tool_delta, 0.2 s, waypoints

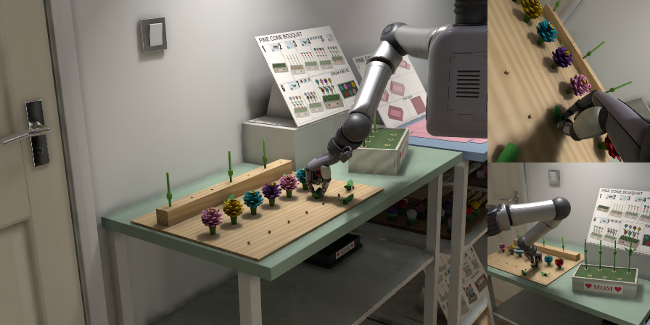R 168 528 1544, 0 100 0, -90 -1 44, 0, tips 13 32 104, 13 50 105, 6 36 60, -8 34 53. Base. Camera 1311, -1 27 96, 100 5 0

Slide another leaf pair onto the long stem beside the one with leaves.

R500500500t501507498i501493498m500500497r500500499 B500500500
